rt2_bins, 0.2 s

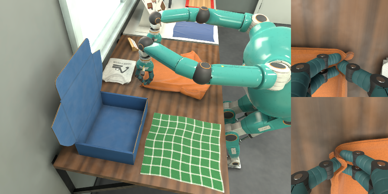R 684 -80 38, 1 0 -100, -100 -2 -1, 0, tips 0 -5 142, 12 9 145, -12 7 144. L 685 189 37, 2 0 -100, 100 -1 2, 0, tips 0 5 142, 12 -6 144, -12 -7 144. Base. Camera 514 1051 825, 13 -68 -72, -98 -20 1

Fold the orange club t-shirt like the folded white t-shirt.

0 133 128 123 128 130 128 255 128 128 128 128 128 128 128 128 128 133 128 123 128 130 129 255 128 128 128 128 128 128 128 128 128 128 128 128
